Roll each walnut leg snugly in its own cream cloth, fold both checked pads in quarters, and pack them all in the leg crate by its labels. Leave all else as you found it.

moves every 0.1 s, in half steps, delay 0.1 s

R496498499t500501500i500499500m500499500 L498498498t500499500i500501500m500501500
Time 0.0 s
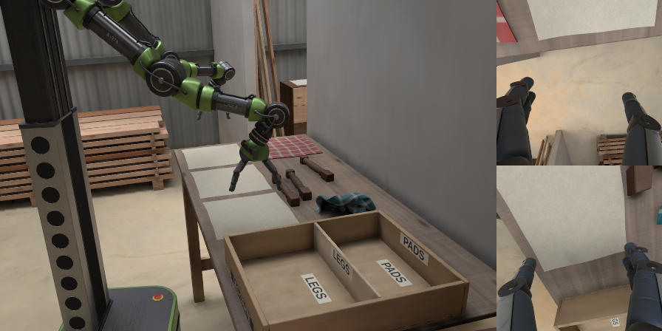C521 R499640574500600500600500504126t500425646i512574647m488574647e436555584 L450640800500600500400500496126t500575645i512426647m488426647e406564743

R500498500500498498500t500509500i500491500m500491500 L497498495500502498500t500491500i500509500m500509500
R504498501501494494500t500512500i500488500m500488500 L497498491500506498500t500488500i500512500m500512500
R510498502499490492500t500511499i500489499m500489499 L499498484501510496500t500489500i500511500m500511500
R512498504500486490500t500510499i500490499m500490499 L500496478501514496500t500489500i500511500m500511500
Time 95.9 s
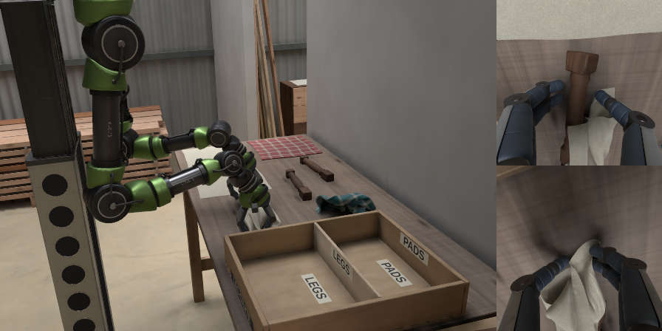C521 R498668550500600500400500491030t500476645i512523647m488523647e407615504 L490663612502600501599498510047t500533645i512469646m488469647e386617620

L500504478
hold
hold
L499500497
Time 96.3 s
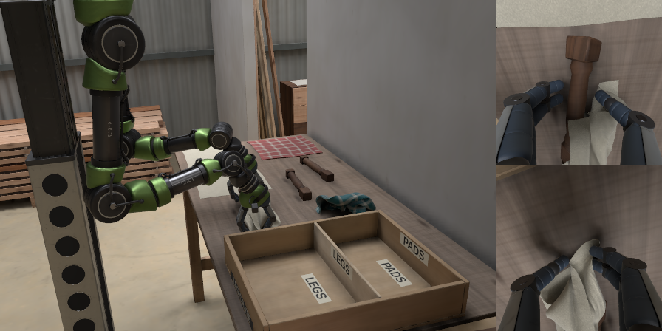C521 R498668550500600500400500491030t500476645i512523647m488523647e407615504 L490664609500600500600500509047t500533645i512469646m488469647e387617620

Ri500507502
Rm500502500
hold
Lt500496500i500505500m500505500
Rm500501500
Lt500496500m500505500
Lt500496500i500505500m500505500
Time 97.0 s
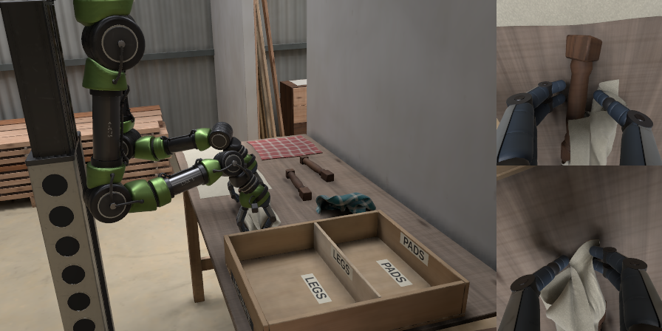C521 R498668550500600500400500491031t500476645i512523647m488524646e407615504 L490664609500600500600500509040t500529645i512473646m488473647e387617620

Lt500496500m500505500
Lt500496500i500504500m500505500
Lt500496500i500504500m500505500
Lt500496500i500504500m500505500
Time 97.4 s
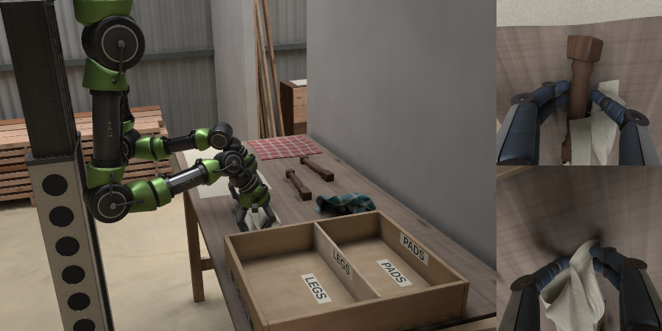C521 R498668550500600500400500491031t500476645i512523646m488524646e407615504 L490664609500600500600500509030t500525645i512477646m488478647e387617620

Rm500500501 Lt500496500i500504500m500505500
Lt500501500i500504500m500500499
Lt500497499i500502499m500504499
Lt500488496i500508497m500510497
Rm500499500 Lt500480492i500513495m500516495
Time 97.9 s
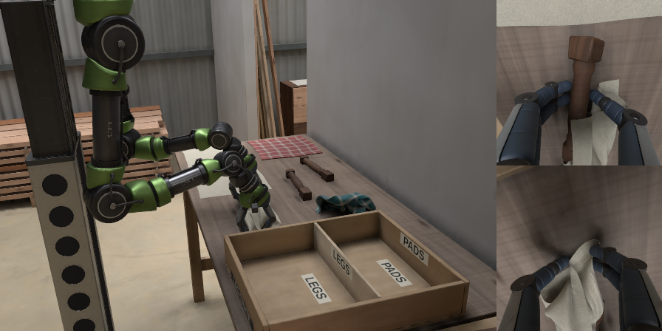C521 R498668550500600500400500491030t500476645i512523647m488523647e407615504 L490664608500600500600500509027t500524645i512480647m488480647e387617620

Lt500479492i500515495m500517494
hold
hold
Li500516494
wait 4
R496512498
R497514497
hold
hold
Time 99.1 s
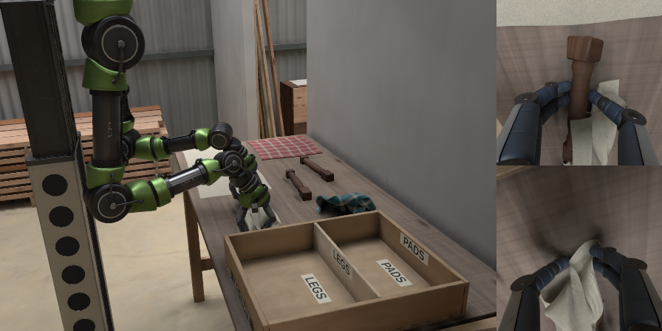C521 R498668550500600500400500491030t500476645i512523646m488524647e407615504 L490664608500600500600500509023t500521644i512481646m488480647e387617620

Rm500498500
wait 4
L501498503
L500498506
L499498508
L498500510
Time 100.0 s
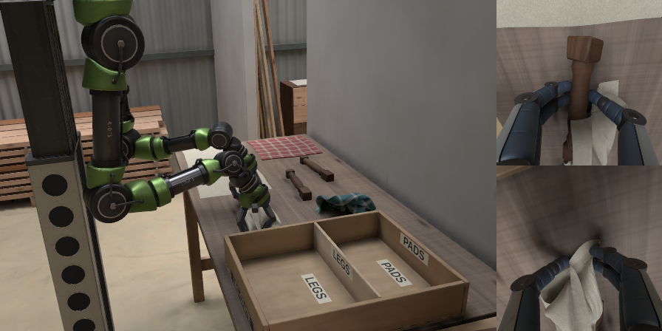C521 R498668550500600500400500491030t500476645i512523646m488524647e407615504 L490664609500600500600500509023t500521644i512481646m488480647e387617620

L498500510
Rm500497500 L500500511
L500498511
Rt500500501 L500498511
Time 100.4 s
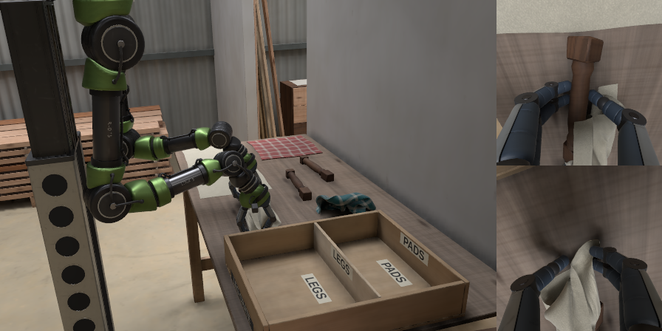C521 R498668550500600500400500491030t500476645i512523646m488523647e407615504 L490664611500600500600500509023t500521644i512481646m488480647e387617620

L498498510
L497500512
L497500512
L499500513
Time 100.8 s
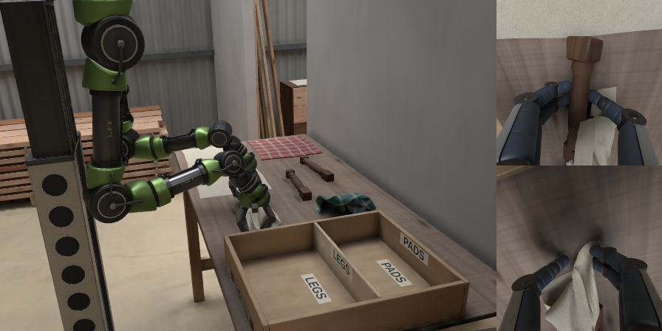C521 R498668550501600500400501491030t500476646i512523647m488524647e407615504 L490664612500600500600500509023t500521644i512481646m488481647e387617620

hold
Rt500499500m500496500 L499498508
hold
hold
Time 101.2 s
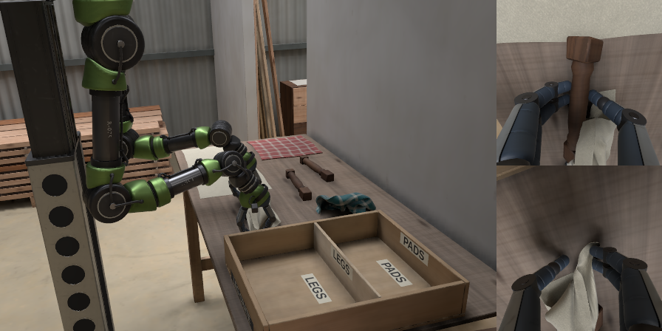C521 R498668550501600500400501491030t500476646i512523647m488524647e407615504 L489664613500600500600500509023t500521644i512481646m488481647e386617620

L500500504
Ri500506503
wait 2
R497516497 L500500500
Ri500507502m500496499 L500500496
L501500492
L500500489
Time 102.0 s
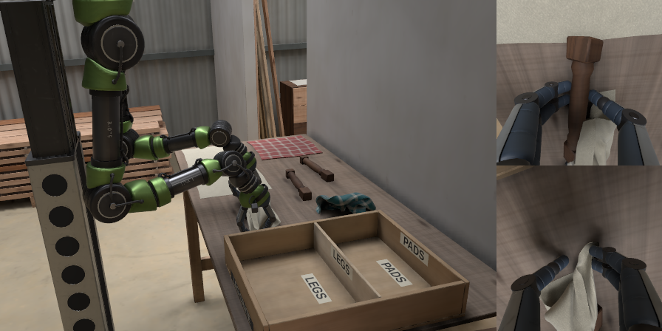C521 R498668550500600500400500491030t500476646i512523647m488523647e407615504 L489664613500600500600500509023t500521644i512481646m488481646e386617620

L501500487
L502500486
Rt500500499 L502498486
L503498488
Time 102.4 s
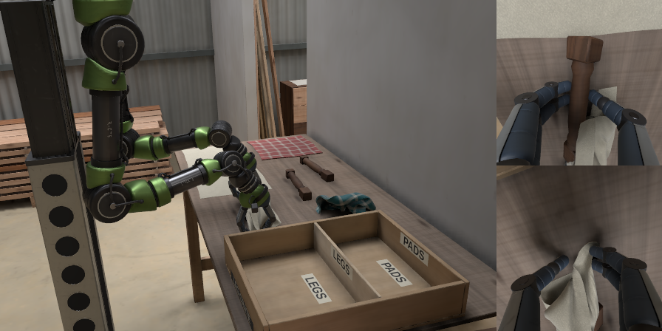C521 R498668550500600500400500491030t500476646i512523647m488523647e407615504 L489664612500600500600500510023t500521644i512481646m488481646e387617620

hold
hold
R497514497t500500501m500497500
hold
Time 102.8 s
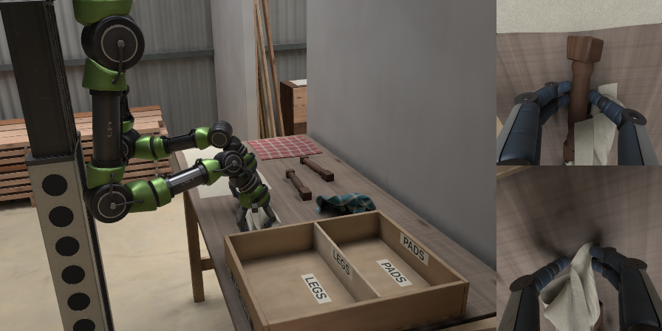C521 R498668550500600500400500491030t500476645i512523646m488522647e407615504 L490664610500600500600500509023t500521644i512481646m488481646e387617620

hold
Rm500498500
Rt500491500i500515502m500506500
R497512497t500490500i500517502m500508500 L498496499
R496508494t500489500i500518502m500509500 L498492499
R495502491t500493500i500517502m500508500 L498486499
R493496491t500499500i500515501 L498482499
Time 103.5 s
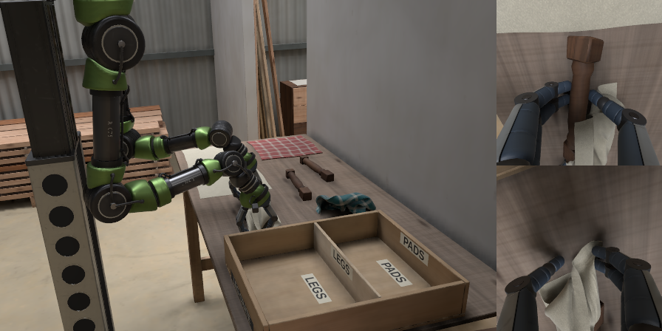C521 R499668550500600500400500491044t500467645i512528646m488528646e407615504 L490663610500600500600500509023t500521644i512481646m488481646e387617620

R493488491t500502500m500503500 L498476499
R496482490t500503500 L498472499500498500500
R498474488i500497500m500498500 L499470502500496500500
R498472488i500491499m500497500 L497468501
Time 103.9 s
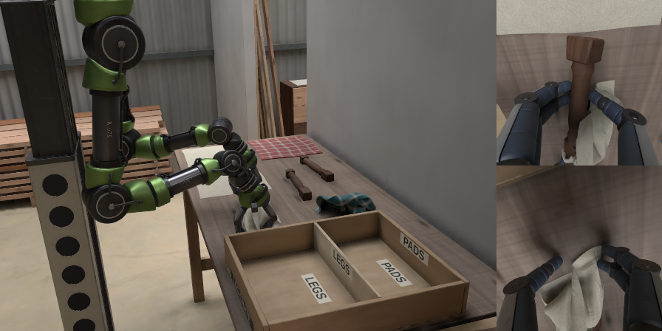C521 R498666548500600500400500491054t500467645i512542647m488534646e406615504 L490660610500600500600500510023t500521644i512481646m488481647e388617620

R498472488t500501500i500490499 L498466504501496498500
R498472488i500493499 L497466503t500482493m500518493
R497472486i500496500 L498466504498496499500
R498472484 L498466504
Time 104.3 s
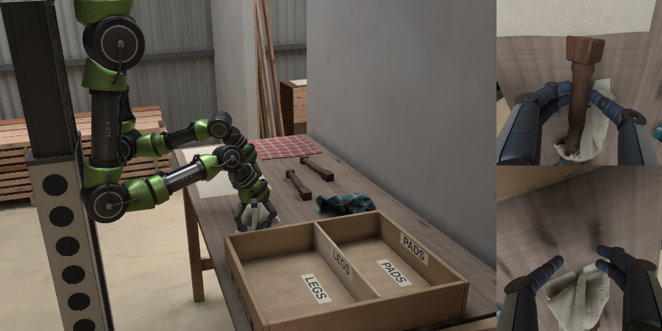C521 R498662546500600500400500491047t500468645i512533646m488531646e405615504 L490655611500600501599500512023t500521644i512481646m488481647e388617620

R497474481 L498466504498496499500
R499474482 L498468506
R498474484 L496468505500496500500
R497474486 L496468505
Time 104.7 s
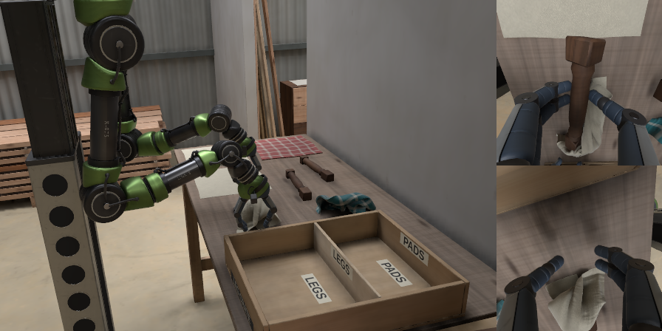C521 R498657544501600500400500491046t500468645i512531647m488531646e404615504 L490649611500600500599500514023t500521644i512481646m488481647e390617620

R496474488 L497466503
R497472492 L498468504500498500500
R498472495 L498466504500496500500
R499470497 L498468506
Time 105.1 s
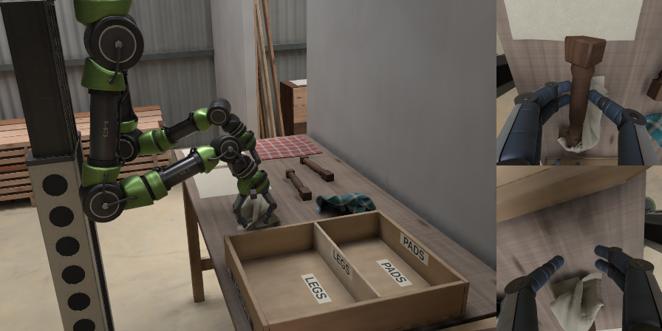C521 R498653542500600500400500491046t500468645i512531647m488531646e403615504 L489644612500600500599500516023t500521644i512481646m488481647e391617619

R498470499 L496466505498496499500
R497470501 L496468505
R497472501 L496470505
R498474499 L496472505500498500500
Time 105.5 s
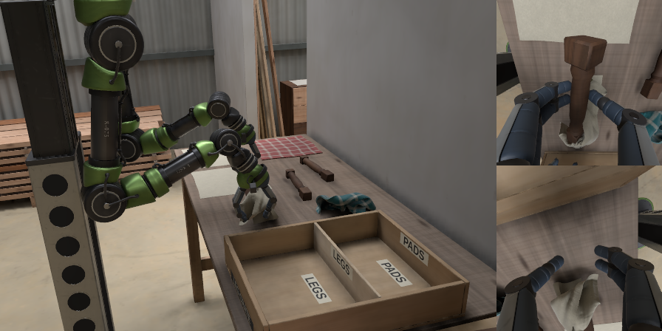C521 R498648541501600500400501491046t500468645i512531647m488531646e404615505 L489639613500600500598500518023t500521644i512481646m488481647e393617619

R498478499 L497476503
R498482499 L497480503
R498486499 L497484501
R498490499
